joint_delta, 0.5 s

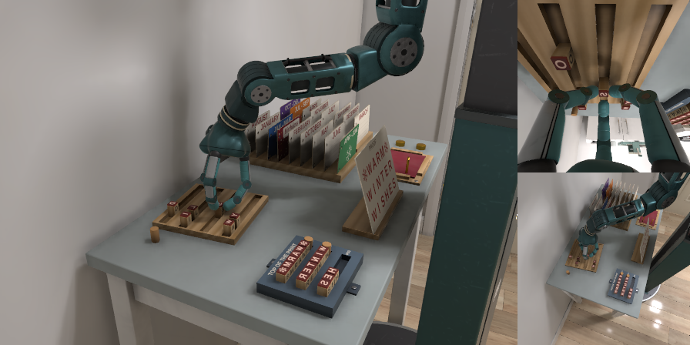R joints -48 -4 90 -19 -58 -104, 302 279 40, -11 39 -91, -96 20 20, 18, tips 0 -18 152, 15 9 151, -15 8 151. Torso joints 825. Base. Camera -238 854 472, 55 -72 -43, -80 -60 -1

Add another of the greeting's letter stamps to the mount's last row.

R500496541507466486495t500502499i497498499m502498499 B500500500
